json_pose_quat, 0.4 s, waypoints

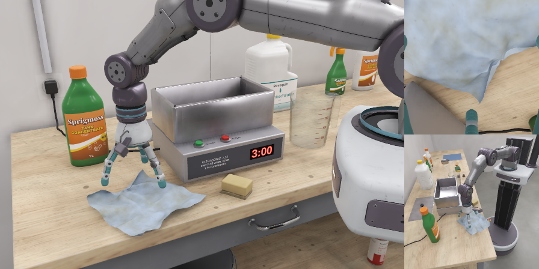R 536 -48 62, -1 0 -100, 96 -27 -1, 119, tips 0 -69 124, 60 34 123, -60 35 123. Camera 165 571 461, 31 -86 -40, -94 -34 -1
{"arm": {"position": [0.536, -0.048, 0.062], "rotation": [0.004, -0.796, -0.606, 0.005], "gripper": 0.119, "thumb": [0.000, -0.069, 0.124], "index": [0.060, 0.034, 0.123], "middle": [-0.060, 0.035, 0.123]}}

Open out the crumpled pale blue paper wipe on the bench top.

{"arm": {"position": [0.540, -0.046, 0.058], "rotation": [0.004, -0.806, -0.592, 0.006], "gripper": 0.105, "thumb": [0.000, -0.057, 0.123], "index": [0.049, 0.028, 0.123], "middle": [-0.049, 0.029, 0.123]}}
